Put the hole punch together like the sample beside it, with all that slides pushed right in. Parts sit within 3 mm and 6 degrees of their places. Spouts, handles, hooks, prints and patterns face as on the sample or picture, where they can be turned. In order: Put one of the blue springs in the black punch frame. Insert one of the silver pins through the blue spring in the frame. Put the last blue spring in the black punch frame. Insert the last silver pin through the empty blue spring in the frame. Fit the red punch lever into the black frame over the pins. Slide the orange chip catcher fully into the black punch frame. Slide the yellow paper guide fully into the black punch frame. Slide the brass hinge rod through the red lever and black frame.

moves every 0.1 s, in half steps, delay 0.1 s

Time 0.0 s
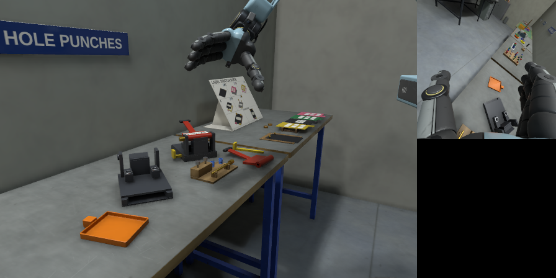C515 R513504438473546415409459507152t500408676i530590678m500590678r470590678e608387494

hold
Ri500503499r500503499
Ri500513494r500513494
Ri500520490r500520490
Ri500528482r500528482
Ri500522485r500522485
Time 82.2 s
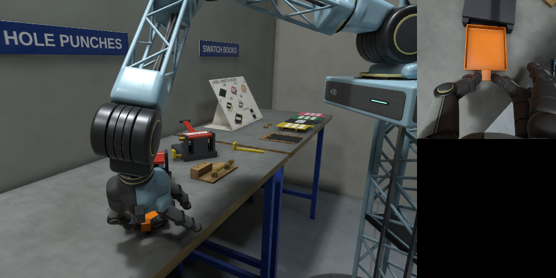C515 R467583390492585551598497521016t500479675i530594677m500518677r470607671e502446435

R505510507
R501506508500502500500e497506508
R497502512500506500500e497506510
R493502513502506500500e497506508
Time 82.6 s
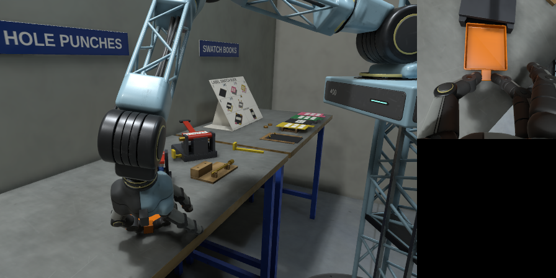C515 R468584392492585551598497520016t500479675i530594677m500518677r470607671e501447436

R491502513502506500500
R486502519502508500500t500514495i500501499m500479491r500501499
R486502523504508498500t500517494m500475489
R486504525504508498500t500519492m500471487
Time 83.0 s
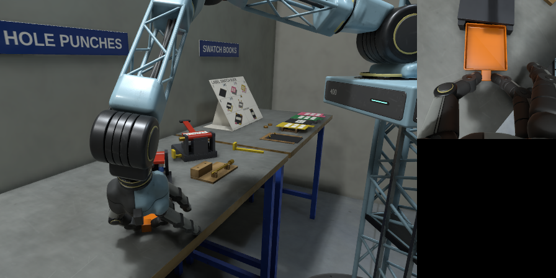C515 R466585394495585553599496514016t500479675i530594676m500518677r470605672e501449436

R486504521504508498500t500522491m500468484
R490502517t500524489m500464481
R495500512502502500500t500525489m500462480
R499500506
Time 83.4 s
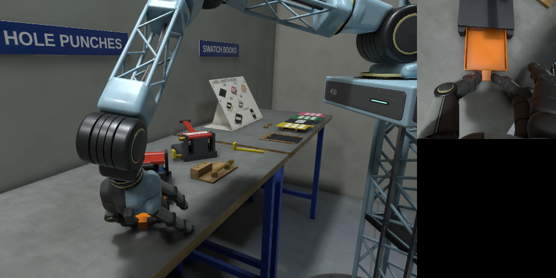C515 R464585396498584555599495511015t500480675i530595676m500518677r470603673e500450437

hold
R499502506
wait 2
R499502514
R498502524
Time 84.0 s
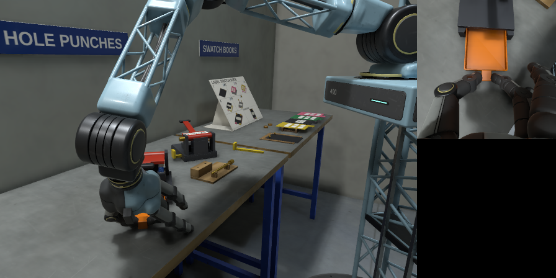C515 R463585397498584555599495511015t500480675i530595676m500518677r470603673e500450437

R497502534
R494502540
R494500544e499496534
R494500546
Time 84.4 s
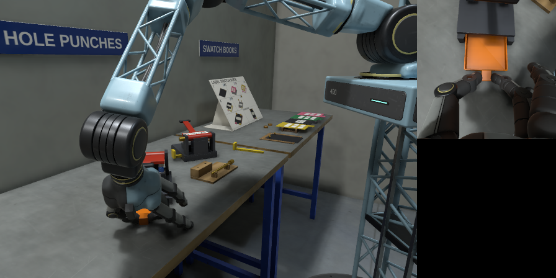C515 R463585403498584555599495511015t500480675i530595676m500518677r470603673e500449441

R494502548
R494502546
R494502544
R494502544
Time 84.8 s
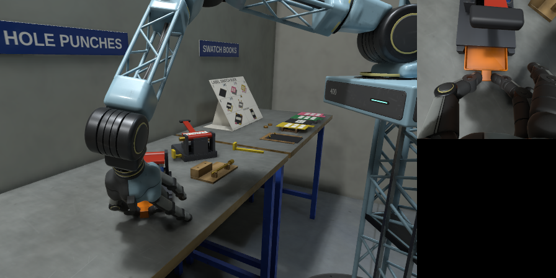C515 R461585411498584555599496511015t500480675i530595676m500518677r470603673e501447446

R496504540
R497504532
R497504528
R497506528
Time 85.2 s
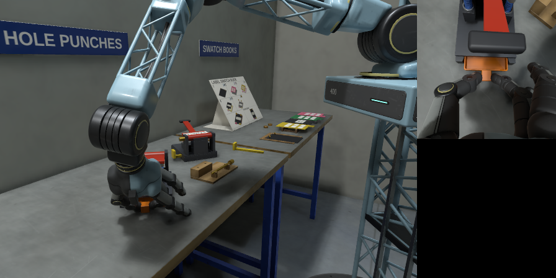C515 R461585416498584555599495511015t500480675i530595676m500518677r470603673e501446449

R497506528e500504520
R498506526
R498508524
R498508522
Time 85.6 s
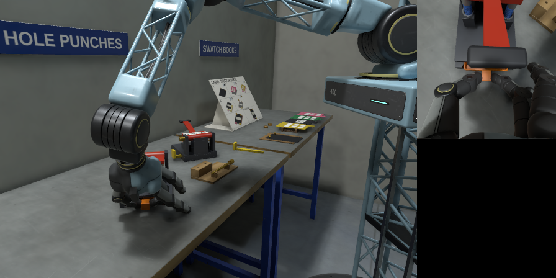C515 R460585418498584555599496511015t500480675i530595676m500518677r470603673e501446452

hold
hold
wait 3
R495504510500502500500
R491502507500504500500
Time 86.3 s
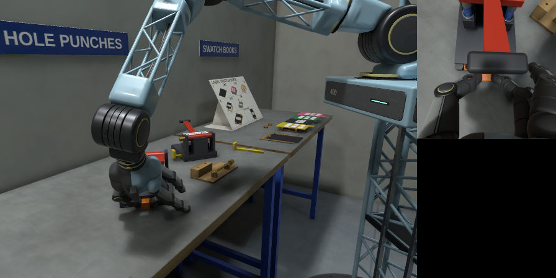C515 R460585419498584555599496510015t500480675i530595676m500518677r470603673e502446452

R484502505500508500500
R478502500500510500500
R472502499500510500500
R470502497500510502500
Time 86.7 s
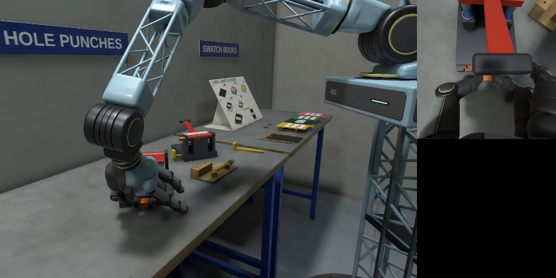C515 R458585419502584554600494505015t500482674i530595676m500521678r470603673e501448451

R470502495500512502500
R470502495500512502500t500520490m500459479
R470502493500510502500
R470502493500510504500
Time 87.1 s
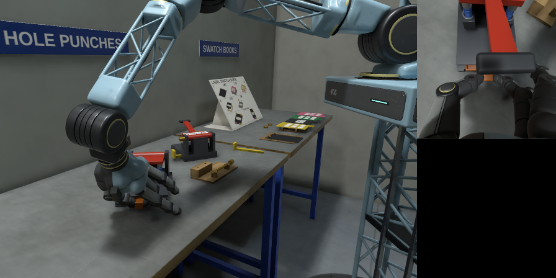C515 R454585419508584554600494495015t500483674i530595676m500522678r470603673e500452450

R471502491500510504500
R471502491500508504500
hold
hold
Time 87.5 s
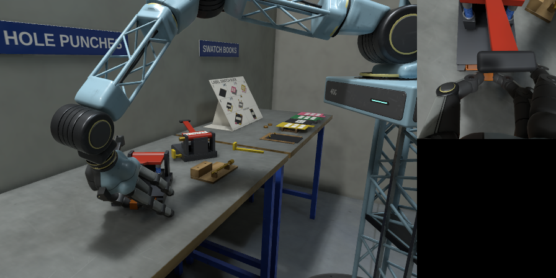C515 R450585418511583554599494489015t500484674i530595676m500522678r470603673e499454449

hold
R491502493500500502500
Rt500521489
hold
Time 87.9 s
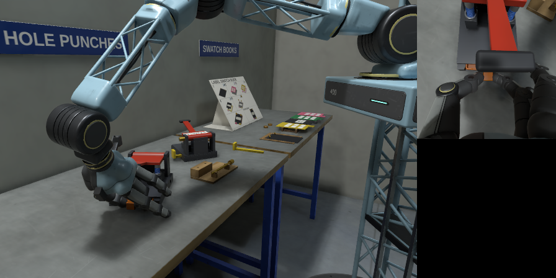C515 R449585418511583554599495488015t500483674i530595676m500521678r470603673e499455448

hold
hold
hold
R502502496
R506502497e500500504
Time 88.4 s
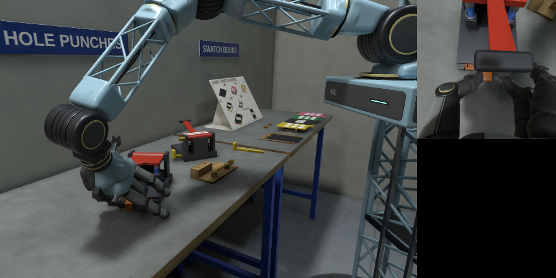C515 R449585418511583554599495488015t500482674i530595676m500520677r470603673e499455448

R506504497t500524488m500461480e499502506
hold
hold
hold
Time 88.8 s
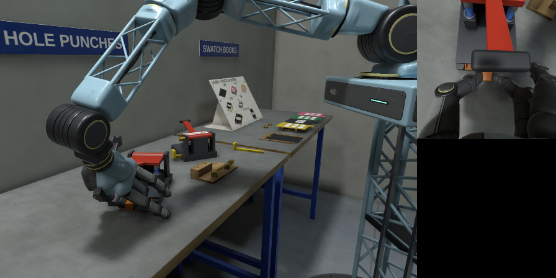C515 R450585418510584554599495488015t500481675i530595676m500519677r470603673e499455449

hold
R502504502
R501506506
R501506508
R503508510
R501508510
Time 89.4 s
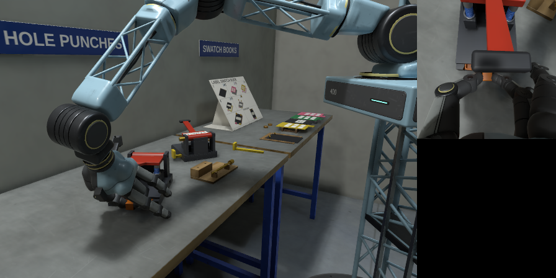C515 R450585418510584554599495489015t500481674i530595676m500519677r470603673e499454449

hold
R501508510
hold
hold
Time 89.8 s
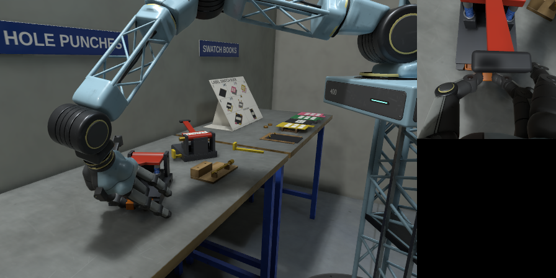C515 R450585418510584554599495489015t500481674i530595676m500519677r470603673e499454450

hold
R501508506
hold
Rt500523489m500462481
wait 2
R500502504
R500498504
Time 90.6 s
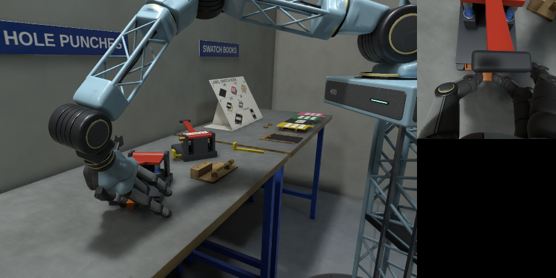C515 R450585419510584554599495489015t500481674i530595676m500519677r470603673e499454450

R501498508t500524488
R501498514
hold
R501500510
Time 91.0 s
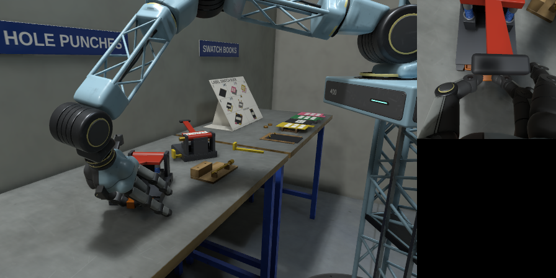C515 R450585419510584554599495489015t500481674i530595676m500519677r470603673e499453451

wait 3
R500500504t500512495m500480492r500503498
R500500502t500499500m500499500r500501500
Rm500500501
Rm500501500
Rt500499500
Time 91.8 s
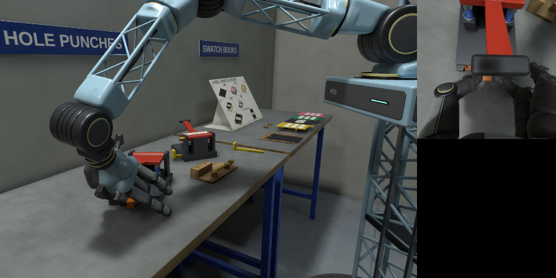C515 R450585420510584554599495488019t500480675i530595676m500522678r470603673e499453450

R500500500i500502499m500500499
R499494484t500494500i500505498m500504499r500503499
R499484466t500491501i500517491m500506500r500512492
R498474452i500520488
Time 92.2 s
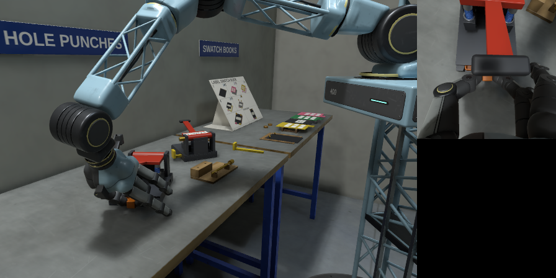C515 R450583416510584554599495488027t500475675i530601673m500525677r470607671e499453448

R499464450500504500500t500495501i500519488m500503501e502494476
R508446459500512500500i500514490r500510492e505482486
R514428473500520500500i500509493r500510492e510466499
R521412488500526504500i500505496
